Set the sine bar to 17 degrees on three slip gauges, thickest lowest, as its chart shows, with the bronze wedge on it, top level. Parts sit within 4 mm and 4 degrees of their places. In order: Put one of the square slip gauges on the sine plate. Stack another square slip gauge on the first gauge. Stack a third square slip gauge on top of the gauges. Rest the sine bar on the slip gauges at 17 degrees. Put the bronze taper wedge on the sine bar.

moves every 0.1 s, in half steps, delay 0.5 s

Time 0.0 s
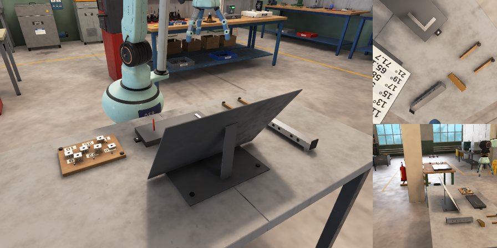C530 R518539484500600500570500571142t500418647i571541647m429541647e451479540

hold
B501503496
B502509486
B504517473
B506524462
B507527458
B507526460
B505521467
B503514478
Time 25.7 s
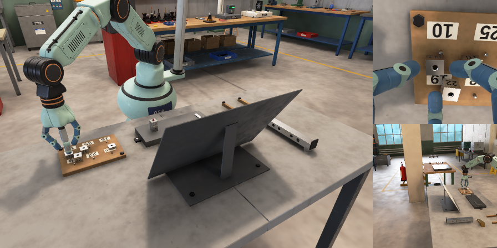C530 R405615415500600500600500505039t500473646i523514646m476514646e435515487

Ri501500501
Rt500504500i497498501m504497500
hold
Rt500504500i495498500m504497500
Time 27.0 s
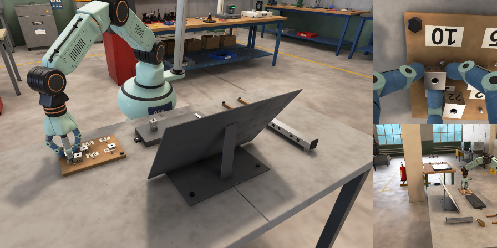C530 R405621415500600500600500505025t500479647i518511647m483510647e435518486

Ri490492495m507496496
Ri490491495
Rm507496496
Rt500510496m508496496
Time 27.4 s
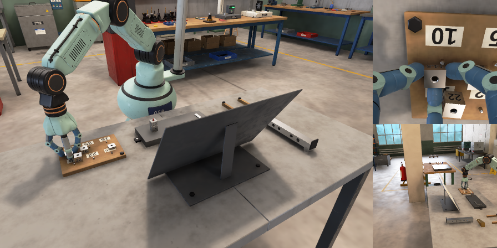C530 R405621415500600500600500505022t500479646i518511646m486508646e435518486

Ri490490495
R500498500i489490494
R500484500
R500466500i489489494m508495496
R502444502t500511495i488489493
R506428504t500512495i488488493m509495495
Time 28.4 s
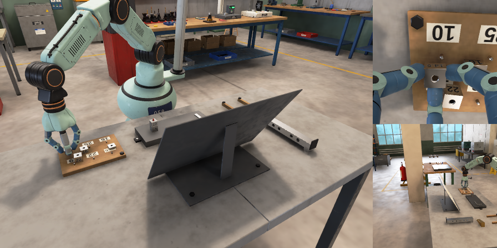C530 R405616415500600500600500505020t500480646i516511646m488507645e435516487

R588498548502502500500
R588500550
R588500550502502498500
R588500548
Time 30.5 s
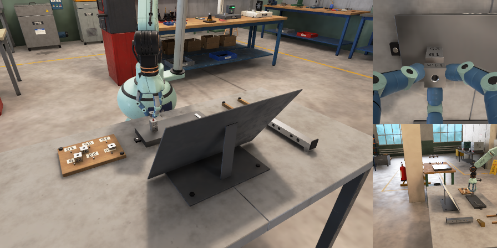C530 R471603453500600500600500500019t500480646i517510646m488507645e466487521

R500510498
R500510500
R500510500m507496497
R500510500
R500508500
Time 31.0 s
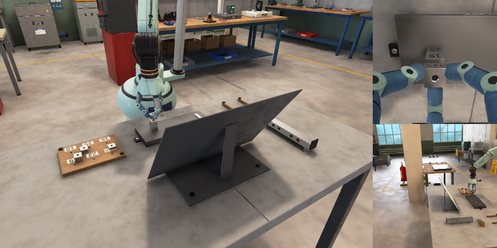C530 R471604452500600502600500501019t500480646i517510646m489507645e466488519

hold
hold
Rt500510495i490490494m505496497
Rt500503498i497496498m502499499
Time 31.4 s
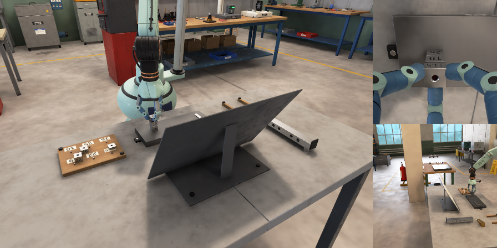C530 R471607452499600503600501502019t500480646i517510646m489507645e466489517

Rt500499500i501500500m499501500
Rt500497500i503501500m497502500
Rt500495500i504502500m496502500
Rt500494500i505502500m491505500
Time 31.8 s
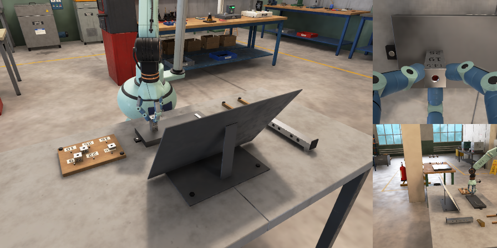C530 R471607452499600503600501502019t500480646i517510646m489507646e466489517

Rt500497500
Ri501500500m494503501
R500496500t500497500i503501500m494503501
R500482502
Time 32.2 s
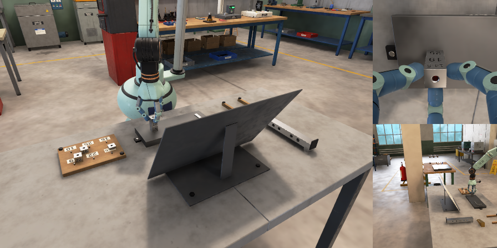C530 R471608452499600503600501502025t500478646i519512646m486509646e466489517

R504470506496504498500t500494500i506503500m494503500
R530470507494520498500t500484500i515509500m485508500
R562476505494538498500t500473500i524514500m476513500
R590488502496552496500t500477500m479512500
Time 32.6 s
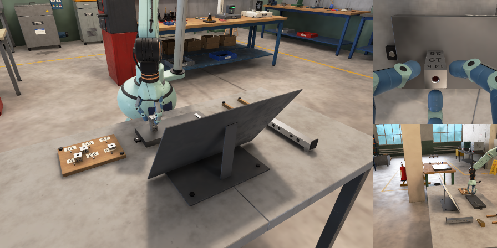C530 R471608452499600503600501502036t500473646i523513646m478513646e466489517

R604500502496562496500
R608504501496566494500
R608504501498566492500i502501500
R608504501498564492500
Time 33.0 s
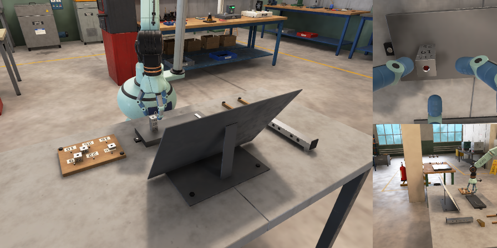C530 R476602453500600500600500491061t500461646i533519647m467519647e466487522

R608504501498564492500
R608506503498564492500
R608506503498564490500
R608504503498564490500
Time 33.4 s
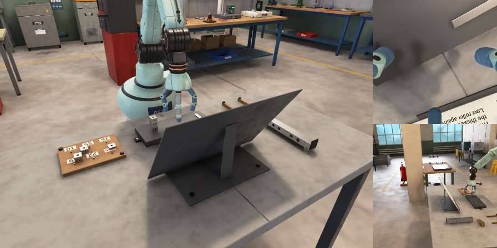C530 R498601454502600495585496447099t500442646i549528647m450529647e472487523

R608504501498564490500
R610504501497566488500
R608504501499566488500
R606506504499564488500
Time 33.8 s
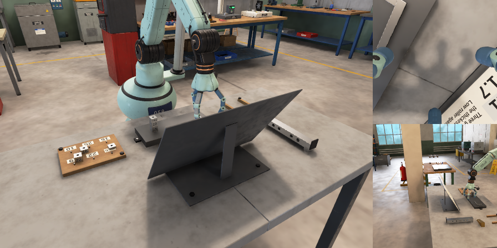C530 R522602454503600492550492414099t500442646i550529647m450529647e480490520

R606506502499562486500
R608504501499564486500
R608504501499564486500
R608504503499564486500
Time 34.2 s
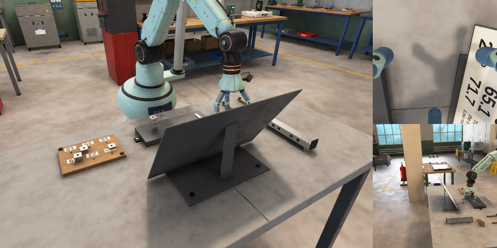C530 R546603455506599488502488401099t500442646i550529647m450529647e490496517

R606506504499564484500
R598508502499558484500
R588510500501550486500
R560518495500534490500
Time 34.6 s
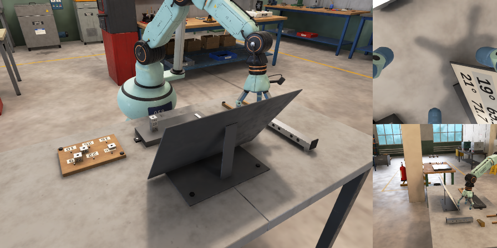C530 R570604455508599485454490412099t500442646i550529647m450529647e502504515

R532524495500518494500
R512516496
hold
R500500500
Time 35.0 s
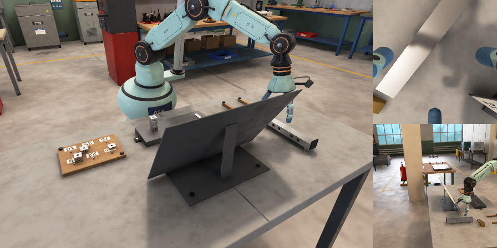C530 R592605456510598481419497442099t500442646i550529647m450529647e515517514

hold
R500502500
R500516498
R502532496
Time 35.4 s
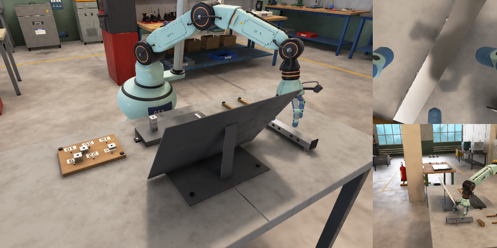C530 R599609455511597481412500452099t500442646i550529647m450529647e521525512

R504540494
R504542494
R504538494
R504528494
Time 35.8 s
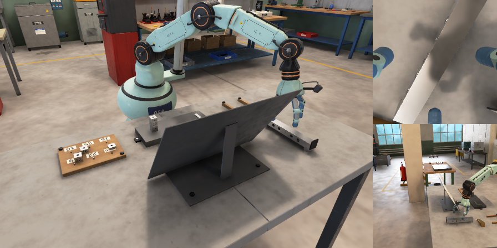C530 R599609455511597480412500452099t500442646i550529647m450529647e521525512

R502516496
hold
hold
Rt500507500i495497500m505497500
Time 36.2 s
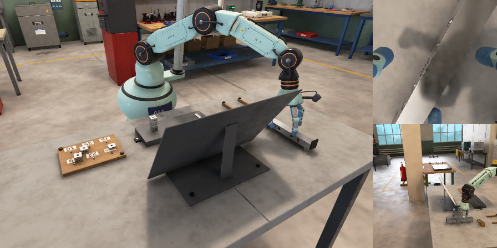C530 R600618454511597481412500452099t500442646i550529647m450529647e523529511

Rt500513500i490494500m510494500
Ri490494500m510494500
Rt500509500i490494500m510494500
Rt500511500i501501500m510494500
Rt500511500m510494500
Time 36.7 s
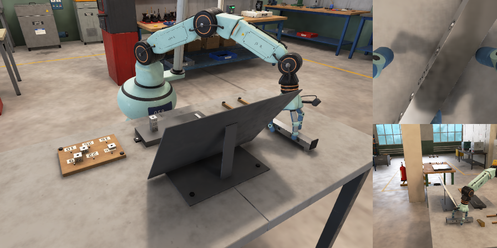C530 R600621454511597480412500452099t500442646i550529647m450529647e524532510

Rt500512500m498500500
Rt500512500
Rt500512500i501500500
Rt500512500
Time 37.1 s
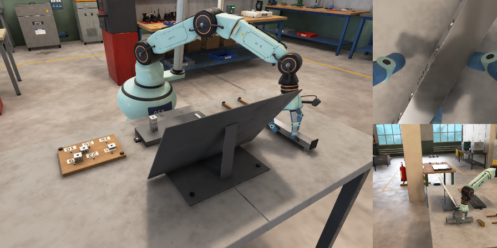C530 R600621453511597480412500452074t500457646i539523647m461523647e524532510

Rt500511500
Rt500504498i490494499m510493498
Rt500511493i478487495m522485494
Rt500519487i468480489m532479487
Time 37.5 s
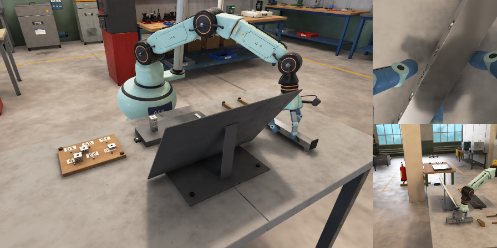C530 R600621454511597480412500452066t500472646i543525647m462524647e524532510

Rt500522487i475482491m526480489
Rt500527487i480481490m521479489
Rt500527486i487481493m513480492
Rt500526488i489481494m511479493
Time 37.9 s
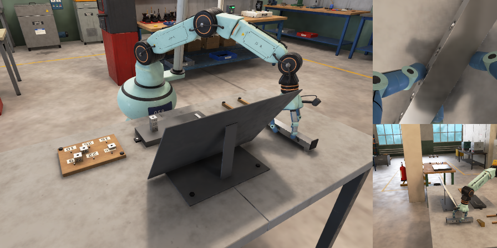C530 R600621454511597480412500452057t500480647i539524646m464524646e524532510

Rt500526487i491480494m509478493
R502498502
R500490504t500527486i492478493m509476492
R500478506
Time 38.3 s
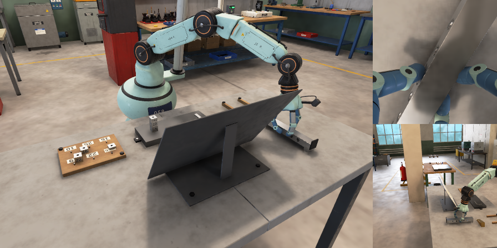C530 R600621453511597481412500452035t500479646i519521643m483521642e524532510

R496460510t500528485i493479493m508477492
R490438510498498500500t500530483m507478492
R473416515498492502500t500530484i487485492m515484490
R455416518498484504500
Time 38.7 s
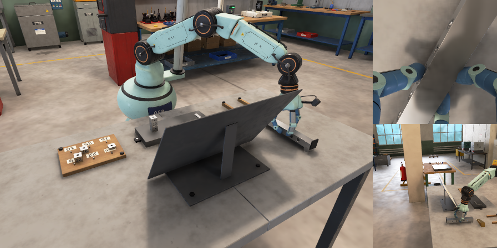C530 R600621453511597481412501452035t500479647i519520643m483521643e523531510

R433440515500474506500
R416464512500468510500i490484492m510483492
R410478508500464510500
R412482508500464510500i492484493m508482493
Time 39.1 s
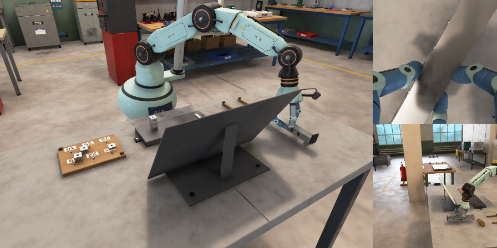C530 R598613455511597480413500450034t500476648i519518643m483518643e522527512

R410486508501464512500
R410486510500462510500
R410486510500462510500
R412484508500464510500i493483494m507481493
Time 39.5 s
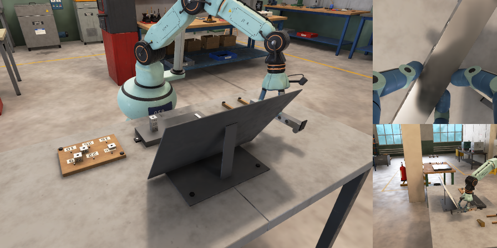C530 R583603458509598482425495434030t500477648i515518642m487518642e511512515

R412484508502464510500
R412486508502464510500
R410486508502464510500i494482493m506481493
R412486508502462510500
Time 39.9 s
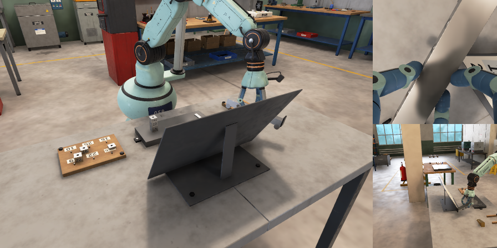C530 R563602460507599484448490415030t500476648i515518642m487518642e500501518

R412486508502462508500
R412486510502464508500
R412484510502464510500i491486493m510484492
R412486508502462510500
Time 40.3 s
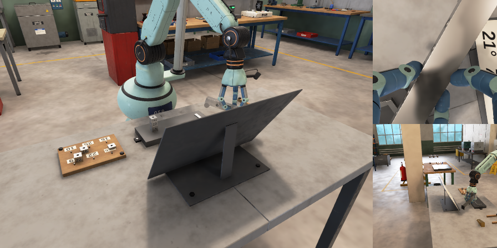C530 R544601461504599487474488404030t500476648i515518642m487518642e490493521

R412486508504464508500
R412486508504464508500
R414486508504464508500
R418488507504466508500
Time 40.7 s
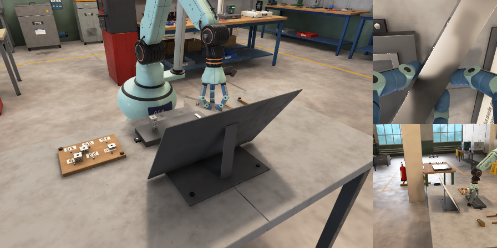C530 R524599463501599489503489401030t500476648i515517642m487517642e481488526

R432496507502470506500
R448504504502476506500
R468512503502486504500
R486516503
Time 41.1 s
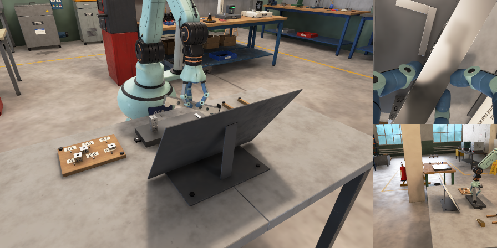C530 R505598464499600491531492405030t500476648i515518642m488518642e473484531

hold
R500496502
hold
Rm507482492
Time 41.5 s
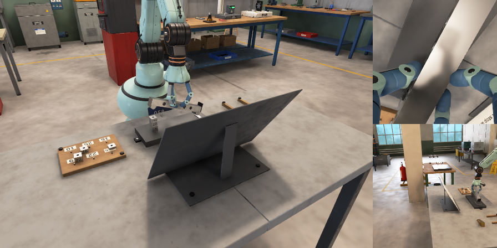C530 R491600465497600493550496414029t500476648i515518642m489518642e469483534

R500492500
R500494498506500500500
R502498498512502499500
R502502498514504497500
R502502498512504497500
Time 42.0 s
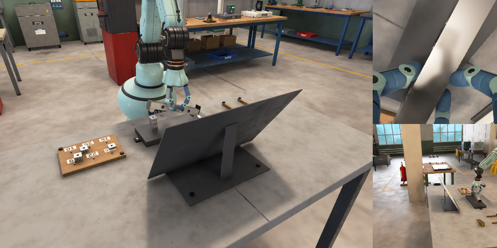C530 R490602466496600493551496414029t500476648i515518642m489518642e469483532

R502502498508504500500
R502502500
R502502500
R504500502
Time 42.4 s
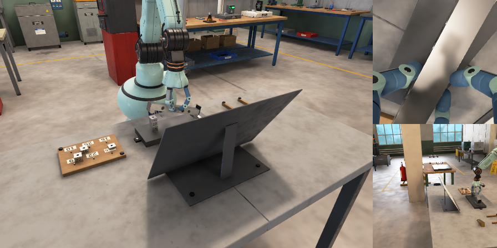C530 R491604465497600500550502413029t500476648i515518642m489518642e470485528

R508498502
R510494502
R510492504
R510494506
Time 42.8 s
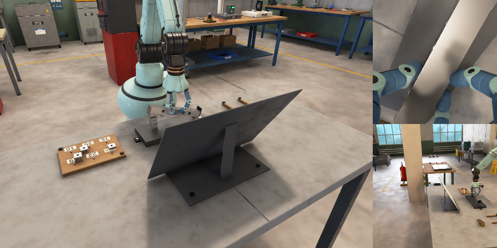C530 R491606465497600504548505413029t500476648i514518642m489518642e471486525

R500492500
hold
hold
Ri494485494m507481492
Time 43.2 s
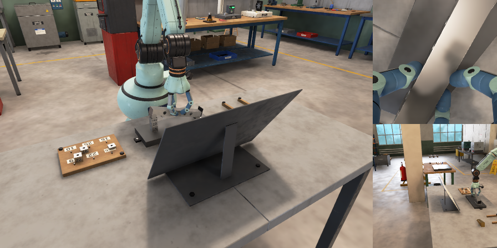C530 R493607465497600504548505413029t500476648i514518642m489518642e472486524

hold
hold
R504494504
R506494506
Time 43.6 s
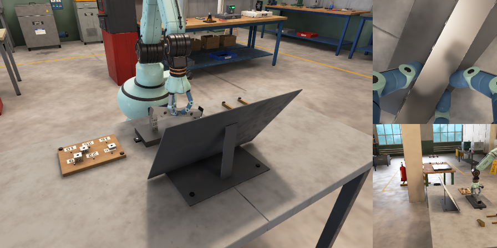C530 R493607465497600504549505413029t500476648i514518642m489518642e472486524

R506496506
R504508504t500523489i493492496m508487494
Rt500508497i499496499m502495498
Rt500499500i501500500m499500500
Rt500496500i504501501m497501501
Rt500495500i506502501m495502501
Rt500483498i520507504m482507503
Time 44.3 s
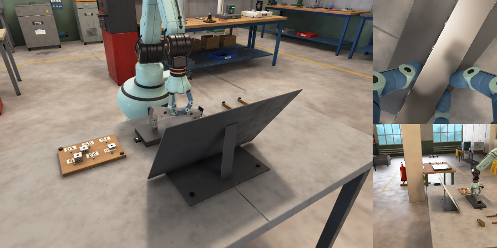C530 R493607465497600504549505413029t500476648i514518641m488518642e472486524

Rt500486498i523504504m476506504
Rt500492498i515501503m482500503
Rt500500499i504497502m494496502
Rt500502500i498497501m501495501
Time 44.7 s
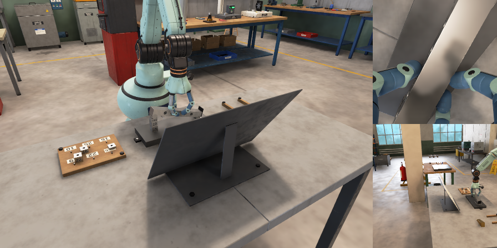C530 R494607466497600504548505413033t500474648i514519641m487520642e472487524

Rm502497501
Ri499498500
R500498502t500494500i505502500m495501500
R500484500m494501499
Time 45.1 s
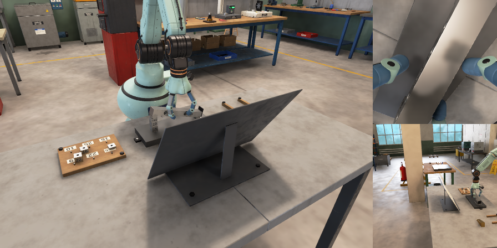C530 R494608466497600504548505413067t500459646i535523646m466524646e472487524

R502464500t500497500i503501500m496500499
R512444501
R528438507m501499500
R561462515500500498500
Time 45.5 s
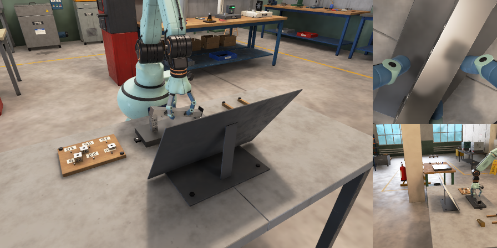C530 R494608466497600504548505413063t500461646i533520647m466521647e472487524

R591494524
R603512530
R605516530500498498500
R603516530
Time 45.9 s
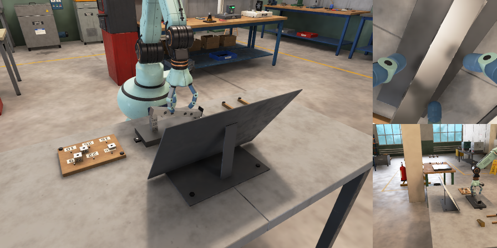C530 R495598466497600503548504412071t500457646i537522647m461522646e471485528

R603516532
R605516532498500498500
R605516530498498498500
R605516530
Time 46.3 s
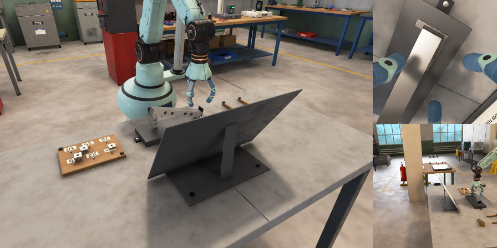C530 R515597472497600503548504413071t500457646i537522647m462521646e475485530

R605518530500500496500
R605518530
R605516532498498496500
R603516532
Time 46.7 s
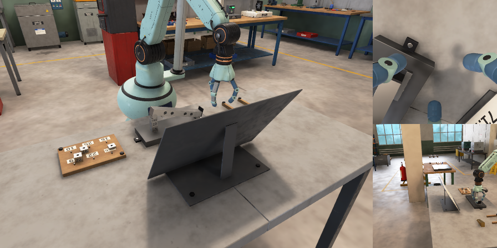C530 R538600479498600502549503413071t500457646i537522647m462521646e484489527

R603516530
R599518528
R589522524500498498500
R561526517
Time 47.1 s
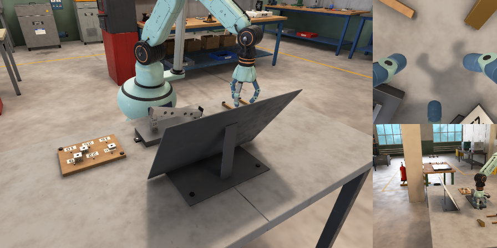C530 R561604485499600501550502413071t500457646i537522647m462521646e497495525

R532528509
R512518501
R502506500498500498500
hold
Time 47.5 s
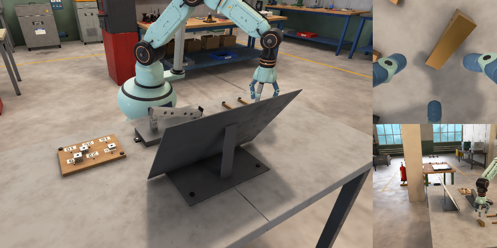C530 R583607492499600501550501414071t500457646i537522647m462521646e511505525

hold
R498516498
R498534498
R498542498
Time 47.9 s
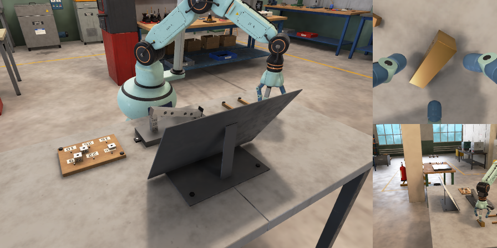C530 R590612494500600500551501414071t500457646i537522647m462521646e518511524

R500542500
R500538500
R500532500
R500516500
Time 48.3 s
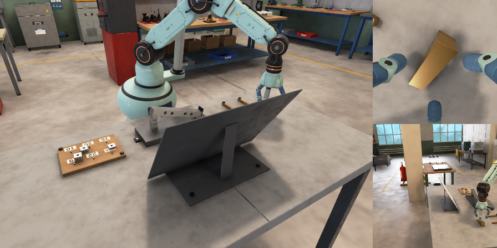C530 R589614494500600500551500414071t500457646i537522647m462521646e518511524

hold
hold
Rt500511500i490494500m510495500
hold
